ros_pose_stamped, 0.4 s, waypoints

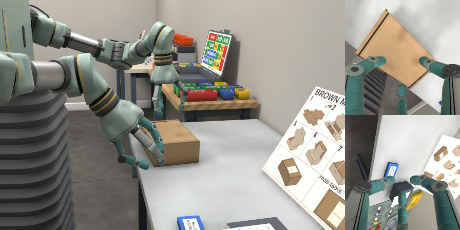R 480 -307 166, 62 9 -78, 78 -7 62, 37, tips 0 -26 146, 23 13 146, -23 13 146. L 532 120 157, 10 -1 -99, 99 -9 10, 75, tips 0 45 147, 39 -23 146, -40 -23 147. Base. Camera 468 -1015 478, 7 95 -29, 100 -7 2
right_pose: {position: {x: 0.4804, y: -0.3067, z: 0.1658}, orientation: {x: 0.681, y: 0.653, z: 0.269, w: 0.195}}
right_gripper: {position: 0.0366}
right_thumb: {thumb_x: 0.0000, thumb_y: -0.0264, thumb_z: 0.1462}
right_index: {index_x: 0.0230, index_y: 0.0130, index_z: 0.1464}
right_middle: {middle_x: -0.0227, middle_y: 0.0129, middle_z: 0.1463}
left_pose: {position: {x: 0.5324, y: 0.1201, z: 0.1570}, orientation: {x: 0.738, y: 0.672, z: 0.036, w: 0.037}}
left_gripper: {position: 0.0750}
left_thumb: {thumb_x: 0.0000, thumb_y: 0.0454, thumb_z: 0.1467}
left_index: {index_x: 0.0393, index_y: -0.0226, index_z: 0.1462}
left_middle: {middle_x: -0.0396, middle_y: -0.0231, middle_z: 0.1465}
base: {forward: 0.0000, left: 0.0000, turn_left: 0.000}

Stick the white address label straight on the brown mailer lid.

right_pose: {position: {x: 0.5175, y: -0.3748, z: 0.1598}, orientation: {x: 0.638, y: 0.677, z: 0.306, w: 0.205}}
right_gripper: {position: 0.0368}
right_thumb: {thumb_x: 0.0000, thumb_y: -0.0258, thumb_z: 0.1465}
right_index: {index_x: 0.0234, index_y: 0.0131, index_z: 0.1465}
right_middle: {middle_x: -0.0233, middle_y: 0.0130, middle_z: 0.1465}
left_pose: {position: {x: 0.5323, y: 0.1206, z: 0.1571}, orientation: {x: 0.738, y: 0.672, z: 0.036, w: 0.037}}
left_gripper: {position: 0.0489}
left_thumb: {thumb_x: 0.0000, thumb_y: 0.0299, thumb_z: 0.1468}
left_index: {index_x: 0.0272, index_y: -0.0154, index_z: 0.1463}
left_middle: {middle_x: -0.0275, middle_y: -0.0159, middle_z: 0.1466}
base: {forward: 0.0002, left: 0.0000, turn_left: 0.000}
